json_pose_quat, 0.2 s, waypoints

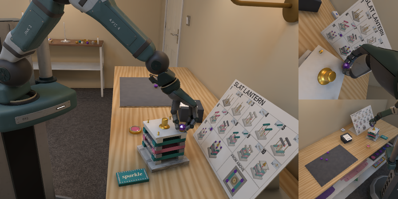R 568 314 150, 9 -20 -98, 66 75 -9, 17, tips 11 32 124, 21 65 125, 4 63 124. Base. Camera 918 -321 545, -57 72 -39, 77 63 5
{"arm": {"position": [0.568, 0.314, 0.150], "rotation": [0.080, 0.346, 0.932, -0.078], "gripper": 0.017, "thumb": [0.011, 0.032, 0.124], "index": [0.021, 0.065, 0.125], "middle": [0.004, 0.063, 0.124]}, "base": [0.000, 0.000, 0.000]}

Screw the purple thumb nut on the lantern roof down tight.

{"arm": {"position": [0.569, 0.314, 0.151], "rotation": [0.060, 0.378, 0.921, -0.074], "gripper": 0.002, "thumb": [0.020, 0.064, 0.109], "index": [0.020, 0.047, 0.118], "middle": [0.004, 0.053, 0.120]}}
